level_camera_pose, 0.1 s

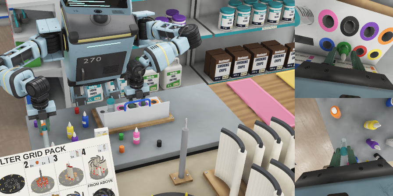R -414 1033 1316, 0 100 0, 94 0 35, 21. L -28 1083 1544, 4 99 -10, 94 0 34, 45. Base. Camera 1142, 1 55 83, 100 -2 0
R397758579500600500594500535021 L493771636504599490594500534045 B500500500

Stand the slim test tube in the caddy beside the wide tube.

R398752584500600500594500535015 L493763635
